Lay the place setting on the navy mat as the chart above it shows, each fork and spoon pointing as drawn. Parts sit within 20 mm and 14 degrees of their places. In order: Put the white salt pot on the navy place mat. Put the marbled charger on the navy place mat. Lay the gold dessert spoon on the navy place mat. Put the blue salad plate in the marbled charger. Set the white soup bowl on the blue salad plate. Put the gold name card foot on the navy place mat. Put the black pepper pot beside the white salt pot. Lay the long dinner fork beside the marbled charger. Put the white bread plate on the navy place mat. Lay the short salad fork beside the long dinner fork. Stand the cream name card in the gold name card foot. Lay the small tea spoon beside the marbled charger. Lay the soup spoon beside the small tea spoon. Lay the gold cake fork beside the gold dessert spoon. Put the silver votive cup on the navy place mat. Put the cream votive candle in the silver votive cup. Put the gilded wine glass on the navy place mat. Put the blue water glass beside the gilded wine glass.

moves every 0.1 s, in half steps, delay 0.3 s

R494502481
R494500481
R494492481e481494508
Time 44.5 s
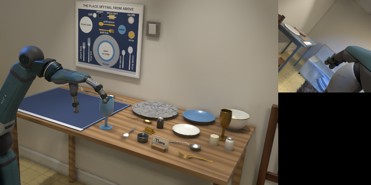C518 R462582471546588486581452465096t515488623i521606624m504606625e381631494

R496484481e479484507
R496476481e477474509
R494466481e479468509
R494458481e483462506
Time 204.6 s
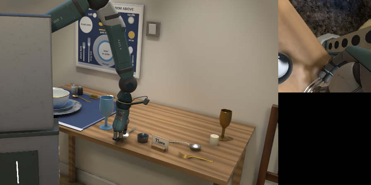C518 R488643547510585551460550424016t515530624i521561625m504562625e460502533

R499506504t500505500i500497501m500495500
R499506504t500505500i500497501m500495500
Rt500501500m500499500
Rt501508497i500497498m500498498
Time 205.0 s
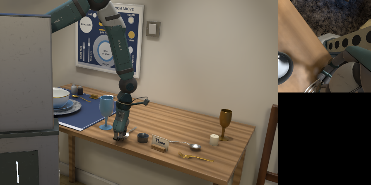C518 R488644547510585551460551424005t515535624i521555625m504556625e460502533

Rt502515494i500493496m501496497
R499502504t502520492i499490495m501494497
R499492504t502518493
R499480504m500493497
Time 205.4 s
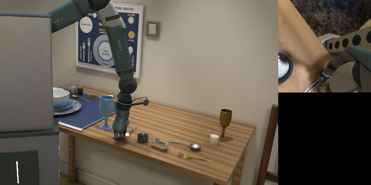C518 R488644547510585551460551424000t515537625i521552625m504554625e460503533

R499466504i500489495
R499454504
R497452504
R499458504
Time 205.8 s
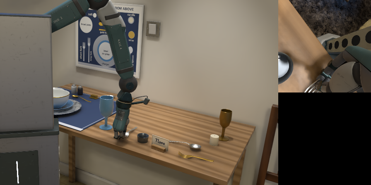C518 R488641547510585551460551424000t515540624i520552625m504553625e458499532

R499476504
hold
hold
hold
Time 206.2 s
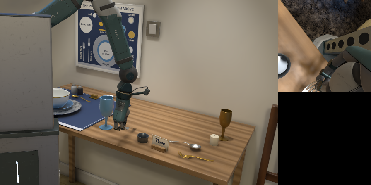C518 R488632547510585551460551424000t515539624i521551624m504552625e453493531

R499480504
R501454510502498500500
R504428531504486501500
R507416555504474501500
